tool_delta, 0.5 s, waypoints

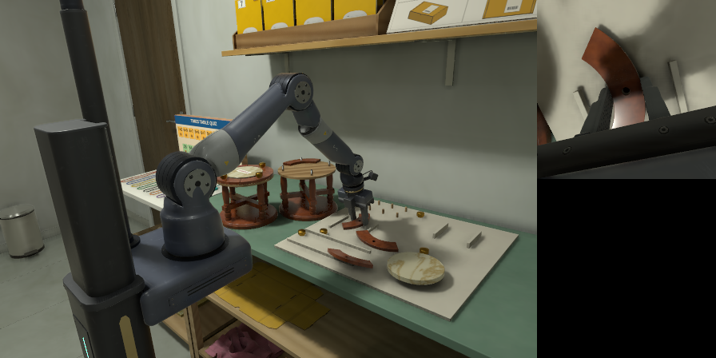R 277 558 1208, 19 97 17, 68 0 -74, 38. Base. Camera 583, -2 31 95, 100 7 0

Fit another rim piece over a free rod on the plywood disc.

R503499488500501500490 B500500500
